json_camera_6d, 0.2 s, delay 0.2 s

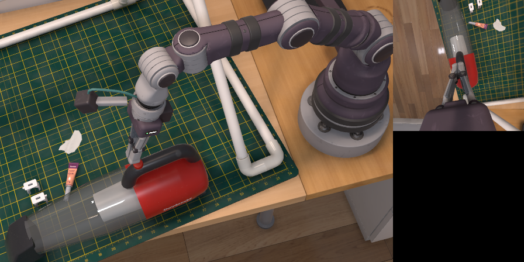R -97 34 777, -26 60 76, -40 -78 48, 0. Camera 880, -5 -50 -86
{"arm": {"position": [-0.097, 0.034, 0.777], "rotation": [-0.877, 0.183, -0.444, -0.404, -0.780, 0.477], "gripper": 0.000}}

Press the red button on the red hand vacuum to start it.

{"arm": {"position": [-0.095, 0.044, 0.796], "rotation": [-0.877, 0.183, -0.444, -0.405, -0.780, 0.477], "gripper": 0.000}}
